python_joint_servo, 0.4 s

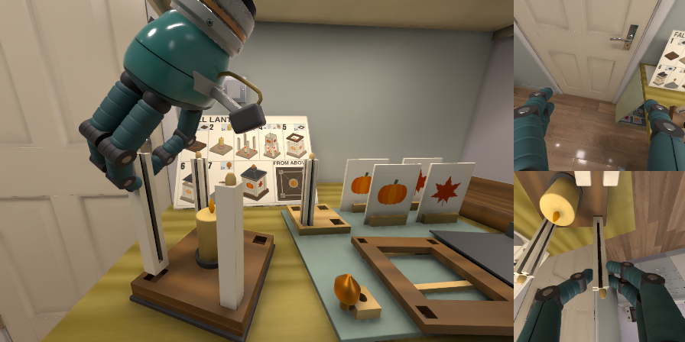R joints 104 40 -75 116 -101 53 119, 387 127 172, 16 58 -80, -96 27 0, 15, tips 0 -15 145, 12 17 146, -12 16 147. L joints -7 71 73 138 -98 100 -53, 318 472 316, 75 15 -64, 21 -98 1, 126, tips 0 75 145, 12 -74 147, -12 -74 147. Torso joints 466. Base. Head 0 14. Camera 201 0 215, 97 0 -24, 0 -100 0
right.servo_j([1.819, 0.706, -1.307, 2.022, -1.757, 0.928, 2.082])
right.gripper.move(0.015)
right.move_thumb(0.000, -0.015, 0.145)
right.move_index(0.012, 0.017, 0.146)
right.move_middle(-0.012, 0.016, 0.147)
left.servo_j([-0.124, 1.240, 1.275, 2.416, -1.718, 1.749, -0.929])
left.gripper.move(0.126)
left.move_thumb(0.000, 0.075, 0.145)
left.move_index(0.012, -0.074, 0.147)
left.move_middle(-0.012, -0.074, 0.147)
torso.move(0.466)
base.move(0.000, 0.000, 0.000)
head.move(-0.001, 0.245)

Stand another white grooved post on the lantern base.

right.servo_j([1.777, 0.713, -1.308, 2.000, -1.725, 0.881, 1.955])
right.gripper.move(0.000)
right.move_thumb(0.000, -0.003, 0.140)
right.move_index(0.012, 0.010, 0.143)
right.move_middle(-0.012, 0.005, 0.143)
